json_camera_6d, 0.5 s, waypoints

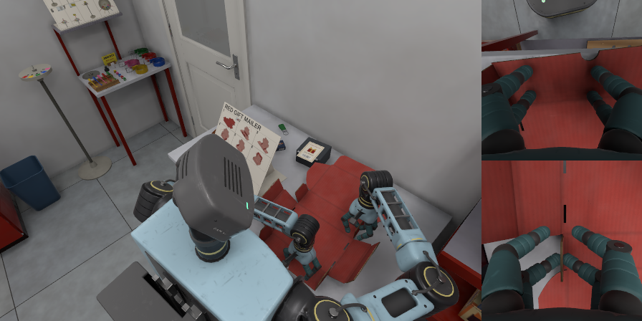R 389 232 985, 0 77 64, -71 -45 54, 25, tips 18 -21 131, 19 20 131, -19 7 125, -19 -7 126. L 205 356 1007, 9 71 70, -62 -51 59, 69, tips 19 43 131, 19 -43 131, -19 -43 131, -19 43 131. Base. Camera 991, -8 -71 -70
{"right": {"position": [0.389, 0.232, 0.985], "rotation": [-0.705, 0.451, -0.548, -0.709, -0.450, 0.543], "gripper": 0.025, "thumb": [0.018, -0.021, 0.131], "index": [0.019, 0.020, 0.131], "middle": [-0.019, 0.007, 0.125], "ring": [-0.019, -0.007, 0.126]}, "left": {"position": [0.205, 0.356, 1.007], "rotation": [-0.780, 0.487, -0.392, -0.619, -0.513, 0.595], "gripper": 0.069, "thumb": [0.019, 0.043, 0.131], "index": [0.019, -0.043, 0.131], "middle": [-0.019, -0.043, 0.131], "ring": [-0.019, 0.043, 0.131]}, "base": [0.000, 0.000, 0.000]}

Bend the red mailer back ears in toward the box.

{"right": {"position": [0.318, 0.225, 0.887], "rotation": [-0.705, 0.460, -0.540, -0.710, -0.451, 0.541], "gripper": 0.026, "thumb": [0.018, -0.021, 0.131], "index": [0.019, 0.020, 0.131], "middle": [-0.019, -0.005, 0.118], "ring": [-0.019, 0.006, 0.119]}, "left": {"position": [0.205, 0.364, 1.015], "rotation": [-0.780, 0.488, -0.392, -0.620, -0.512, 0.595], "gripper": 0.070, "thumb": [0.019, 0.039, 0.131], "index": [0.019, -0.048, 0.132], "middle": [-0.019, -0.044, 0.131], "ring": [-0.019, 0.044, 0.132]}, "base": [0.000, 0.000, 0.001]}
